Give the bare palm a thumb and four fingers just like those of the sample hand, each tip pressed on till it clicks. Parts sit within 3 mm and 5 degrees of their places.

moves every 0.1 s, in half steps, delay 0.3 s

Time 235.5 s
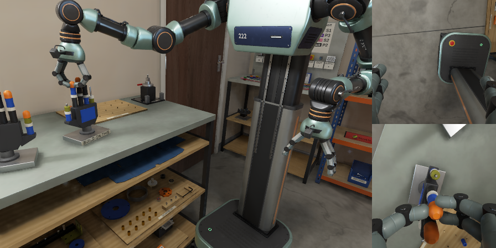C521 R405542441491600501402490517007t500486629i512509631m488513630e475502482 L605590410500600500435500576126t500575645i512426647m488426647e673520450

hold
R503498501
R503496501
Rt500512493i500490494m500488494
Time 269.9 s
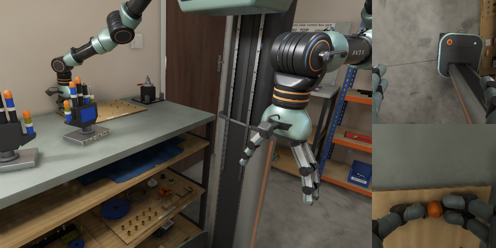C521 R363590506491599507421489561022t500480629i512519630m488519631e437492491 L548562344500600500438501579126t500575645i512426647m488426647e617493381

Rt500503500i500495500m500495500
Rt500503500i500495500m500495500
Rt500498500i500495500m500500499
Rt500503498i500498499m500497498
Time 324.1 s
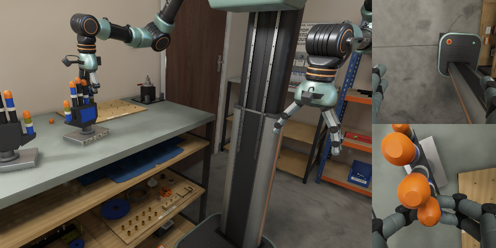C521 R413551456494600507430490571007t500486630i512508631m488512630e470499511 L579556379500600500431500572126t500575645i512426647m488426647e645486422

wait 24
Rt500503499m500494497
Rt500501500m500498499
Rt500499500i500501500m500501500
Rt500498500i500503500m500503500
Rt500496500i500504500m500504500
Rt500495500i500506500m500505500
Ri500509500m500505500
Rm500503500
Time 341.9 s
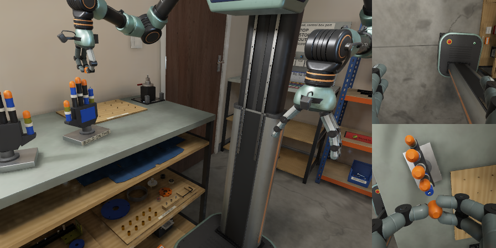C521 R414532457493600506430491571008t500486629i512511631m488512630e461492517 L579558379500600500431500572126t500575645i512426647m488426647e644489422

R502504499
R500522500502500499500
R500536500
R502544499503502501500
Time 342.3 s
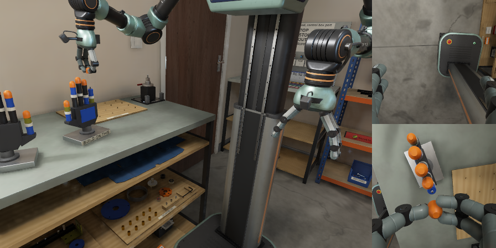C521 R414532457493600506430491571008t500486629i512511631m488512630e461492517 L579558379500600500431500572126t500575645i512426647m488426647e644489422

R502540499
R502532499
R501518502
R501508502
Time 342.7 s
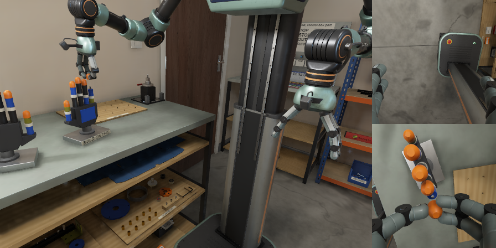C521 R414540457494600508431490571008t500486629i512511631m488512630e465497514 L579558379500600500431500572126t500575645i512426647m488426647e644489422

hold
R502498499
hold
Rt500509496i500490494m500491495
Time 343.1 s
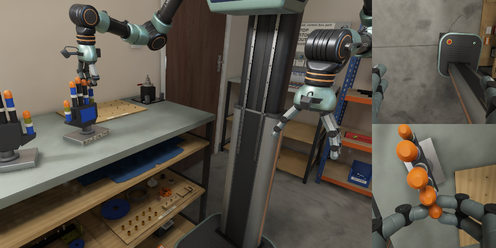C521 R414544457494599508431490571008t500486629i512511631m488512630e466498513 L579558379500600500431500572126t500575645i512426647m488426647e644489422

R502502499t500510495i500489493m500490494
R502506499498498501500
R502506499
R503506501
R502508499
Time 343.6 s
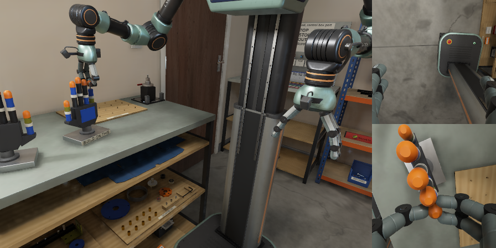C521 R414544457493599508431490571008t500486629i512510631m488511630e467498513 L579558379500600500431500572126t500575645i512426647m488426647e644489422

R504510498
R504512498
R502514499
R502516499
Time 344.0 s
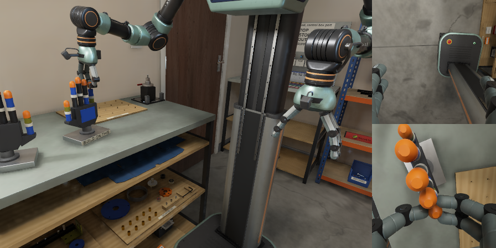C521 R414545457493599507430490571008t500486629i512510630m488511630e467499513 L579558379500600500431500572126t500575645i512426647m488426647e644489422

R502518499
R504518498
R504516498
R504518498
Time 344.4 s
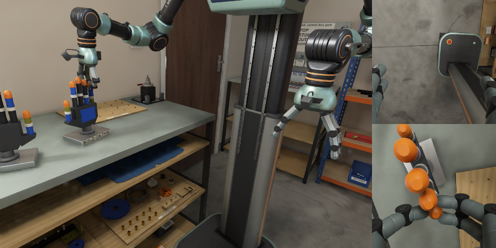C521 R414547457493599507430490571008t500486629i512510630m488512630e468499513 L580558379500600500431500572126t500575645i512426647m488426647e644489422

R499500498500500500500t500511494i500490496m500490496
R500500500
hold
hold
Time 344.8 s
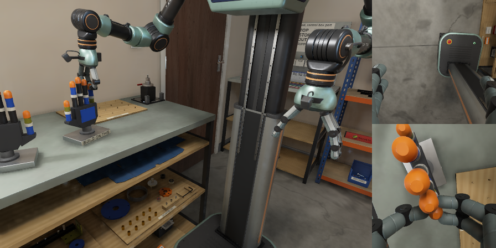C521 R414547457492599507430489571008t500486629i512511629m488512629e468499513 L580558379500600500431500572126t500575645i512426647m488426647e644489422

hold
hold
R502498499501500497500
R504496498
R502496499
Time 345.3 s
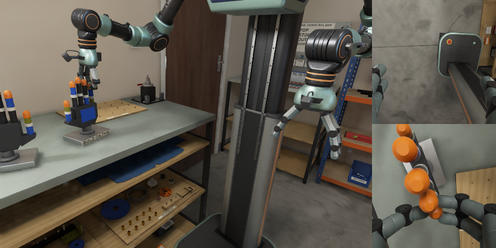C521 R414547457492599507430489571008t500486629i512510630m488512630e468499513 L579558379500600500431500572126t500575645i512426647m488426647e644489422

hold
R502496499
hold
Rt500508495i500492496m500493496
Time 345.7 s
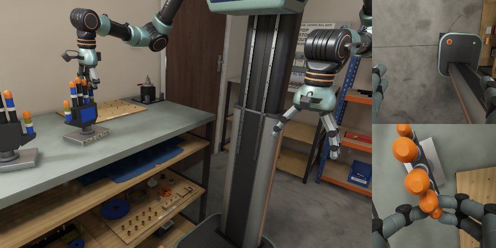C521 R414547457493599507430490571007t500486629i512510631m488512631e468499513 L579558379500600500431501572126t500575645i512426647m488426647e644489422

Rt500503499i500497499m500497499
Rt500499500i500501500m500501500
Rt500498500i500502500m500502500
Rt500496500i500504500m500503500
Rt500496500i500505500m500504500
Rt500493500i500510499m500509499
Rt500495499i500507499m500507499
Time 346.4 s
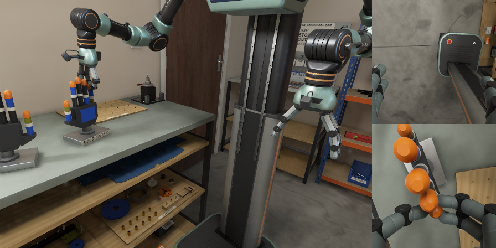C521 R414546456493599507430490571011t500484630i512512631m488513631e468499513 L579558379500600500431500572126t500575645i512426647m488426647e644489422

Rt500497500m500504500
Rm500501500
R503494501
R503470501
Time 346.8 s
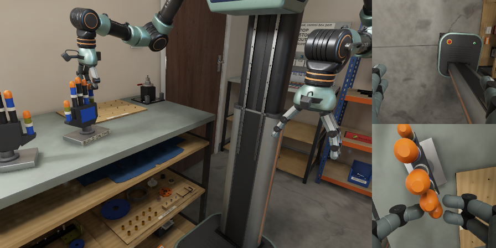C521 R414546456493599507430490571025t500478629i512520630m488521630e468499513 L579558379500600500431500572126t500575645i512426647m488426647e644489422

R503446501
R499438503
R496446509
R486468525
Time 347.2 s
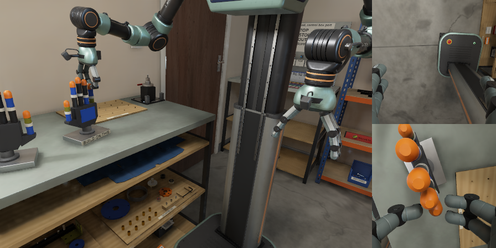C521 R414543456493599507430490571026t500477630i512521630m488521631e465497514 L579558379500600500431500572126t500575645i512426647m488426647e644489422

R474490542
R463508559
R457518571
R453524580
